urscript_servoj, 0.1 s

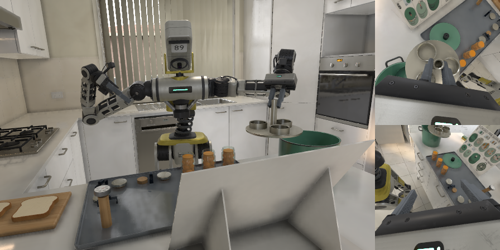R joints -9 62 59 135 -50 92 -47, 260 -256 309, 33 76 -56, 91 -11 40, 110. L joints 73 75 -43 100 -80 86 -13, 469 349 278, 44 -36 -82, -63 -78 1, 22. Torso joints 462. Base. Camera 1376 -3 430, -97 2 -23, 4 100 -4
servoj([-0.1508, 1.0819, 1.0310, 2.3518, -0.8703, 1.5994, -0.8201]) # right
rq_move(0) # right
servoj([1.2656, 1.3083, -0.7487, 1.7497, -1.3997, 1.5083, -0.2271]) # left
rq_move(205) # left
set_torso([0.462])
set_base([0.000, 0.000, 0.0000])

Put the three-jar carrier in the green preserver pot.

servoj([-0.1511, 1.0807, 1.0324, 2.3524, -0.8705, 1.6008, -0.8199]) # right
servoj([1.2058, 1.4457, -0.7218, 1.7023, -1.2944, 1.5025, -0.4084]) # left
rq_move(255) # left
set_base([0.000, 0.000, 0.0003])
